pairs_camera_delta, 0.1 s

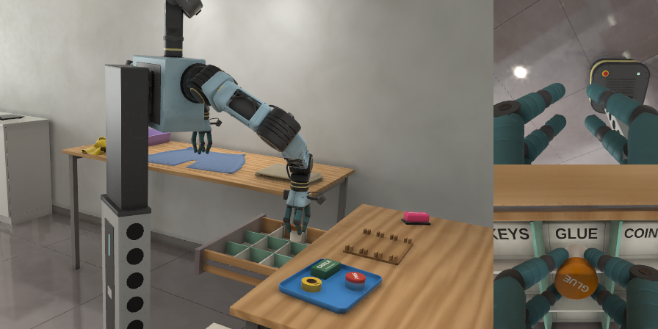R 165 211 1677, -4 97 22, -49 17 -85, 14, tips 19 -14 130, 19 16 130, -19 17 130, -19 -16 130. L -193 -62 2172, -4 98 21, 50 21 -84, 20, tips 19 18 131, 19 -18 131, -19 -18 131, -19 18 131. Base. Camera 1411, 5 -98 -22

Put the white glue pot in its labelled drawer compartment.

R: position x=-2 y=+28 z=+5 grip=-13 thumb thumb_x=-1 thumb_y=+8 thumb_z=-3 index index_x=+0 index_y=-12 index_z=-5 middle middle_x=+0 middle_y=-14 middle_z=-5 ring ring_x=+0 ring_y=+13 ring_z=-5 | L: position x=+0 y=+0 z=+0 grip=+1 thumb thumb_x=+0 thumb_y=+0 thumb_z=+0 index index_x=+0 index_y=+0 index_z=+0 middle middle_x=+0 middle_y=+0 middle_z=+0 ring ring_x=+0 ring_y=+0 ring_z=+0 | base forward=+0 left=+0 turn_left=+0.0
